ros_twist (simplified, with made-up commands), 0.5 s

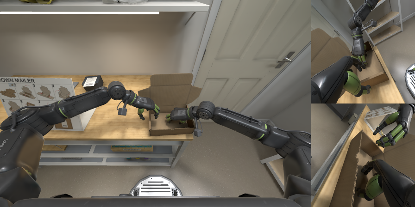R 436 -119 878, 23 -3 -97, 26 97 3, 50, tips 13 16 123, 23 81 125, 6 80 125, -10 40 65, -22 40 58. L 416 32 962, -5 -11 -99, -18 98 -10, 52, tips 15 -13 124, 23 -80 125, 6 -80 125, -10 -40 67, -21 -39 59. Base. Head 0 48. Camera 97 0 1423, 67 0 -74, 0 -100 0

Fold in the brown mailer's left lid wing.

right_twist: {linear: {x: 0.000, y: 0.000, z: 0.000}, angular: {x: 0.00, y: 0.00, z: 0.00}}
right_gripper: {position: 0.051}
right_thumb: {thumb_x: 0.000, thumb_y: 0.000, thumb_z: 0.000}
right_index: {index_x: 0.000, index_y: 0.000, index_z: 0.000}
right_middle: {middle_x: 0.000, middle_y: 0.000, middle_z: 0.000}
right_ring: {ring_x: 0.000, ring_y: 0.000, ring_z: 0.000}
right_little: {little_x: 0.000, little_y: 0.000, little_z: 0.000}
left_twist: {linear: {x: -0.005, y: 0.062, z: 0.028}, angular: {x: -0.17, y: 0.33, z: 0.57}}
left_gripper: {position: 0.052}
left_thumb: {thumb_x: 0.000, thumb_y: 0.000, thumb_z: 0.000}
left_index: {index_x: 0.000, index_y: 0.000, index_z: 0.000}
left_middle: {middle_x: 0.000, middle_y: 0.000, middle_z: 0.000}
left_ring: {ring_x: 0.000, ring_y: 0.000, ring_z: 0.000}
left_little: {little_x: 0.000, little_y: 0.000, little_z: 0.000}
cmd_vel: {linear: {x: 0.000, y: 0.000}, angular: {z: 0.000}}
head: {pan: 0.00, tilt: 0.00}
